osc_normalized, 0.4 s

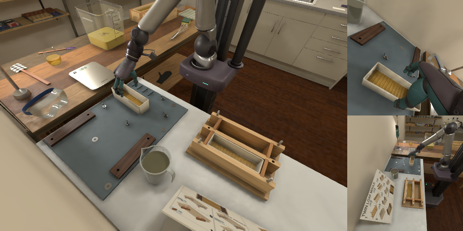R 465 -166 99, 0 0 -100, 100 -5 0, 77, tips 15 1 125, 24 93 125, 6 93 125, -10 40 66, -21 39 59. Base. Camera 848 344 625, -55 -35 -76, -59 81 5

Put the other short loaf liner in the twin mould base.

[0.002, 0.003, -0.003, 0.004, 0.001, 0.000, -0.60, 0.000, 0.000, 0.000, 0.000, 0.000, 0.000, 0.000, 0.000, 0.000, 0.000, 0.000, 0.000, 0.000, 0.000, 0.000, 0.000, 0.000, 0.000]
